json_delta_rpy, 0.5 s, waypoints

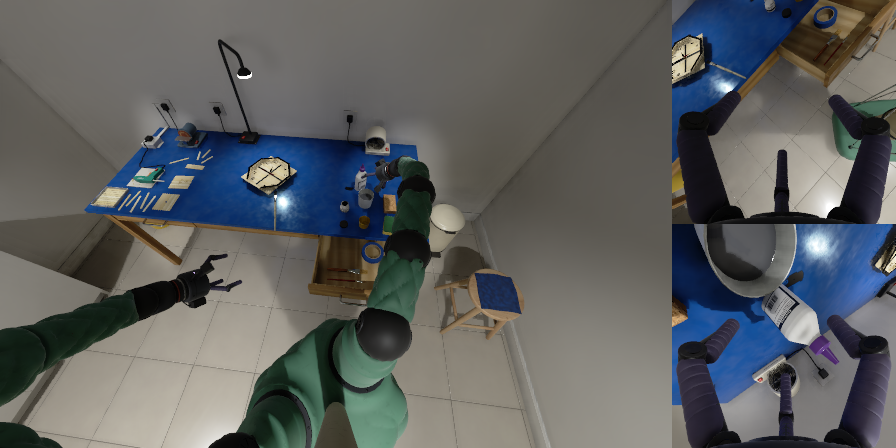R 581 -720 885, 64 4 -77, 33 89 32, 102. L 477 45 1004, 14 -76 -63, -95 -27 12, 102. Camera 31 -47 1721, 44 -35 -83, -62 -78 0

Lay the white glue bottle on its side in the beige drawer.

{"right": {"position": {"x": 54.9, "y": 2.3, "z": -65.5}, "rotation": {"roll": 0.0, "pitch": 0.0, "yaw": -0.1}}, "left": {"position": {"x": 0.2, "y": -0.2, "z": -0.1}, "rotation": {"roll": -0.1, "pitch": -0.1, "yaw": 0.0}}}
